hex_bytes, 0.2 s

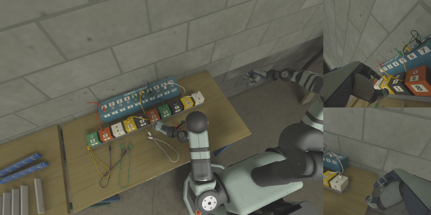R 445 841 594, -56 82 -14, -24 1 97, 15, tips 13 20 104, 12 59 106, 6 36 62, -8 34 55. L -91 958 382, -47 80 38, 77 58 -28, 16, tips 12 -20 105, 13 -59 105, 5 -36 62, -8 -34 56. Base. Camera 1915, -6 89 46, 100 6 0

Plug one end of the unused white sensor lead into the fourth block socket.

800800800800800800CFF80080080080080080080080080080080080071D86B81B7D5852647CFA800800800800800800800800800800800800800800800
